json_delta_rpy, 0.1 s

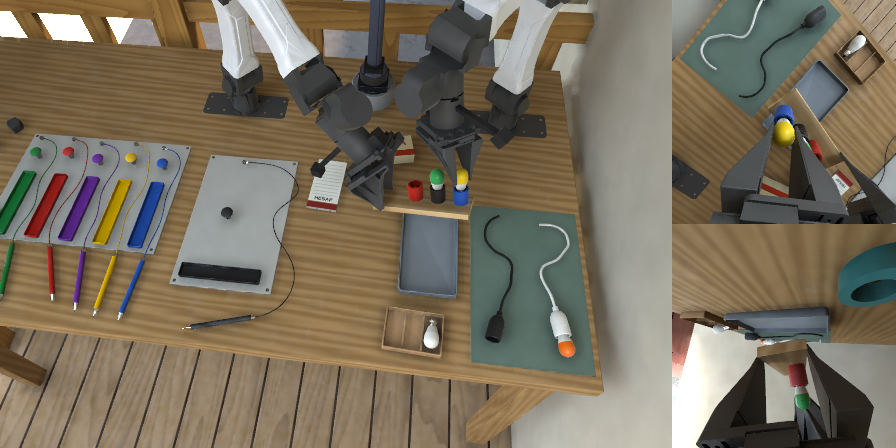R 347 48 77, 34 73 -60, -94 23 -26, 53. L 348 183 162, 29 17 -94, 51 -86 0, 25. Camera 913 58 897, -51 -9 -85, -13 99 -3

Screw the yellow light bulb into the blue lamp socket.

{"right": {"grip": 0.57}, "left": {"position": {"x": -0.2, "y": -0.3, "z": 0.6}, "rotation": {"roll": -0.1, "pitch": -0.2, "yaw": -0.2}, "grip": 0.49}}
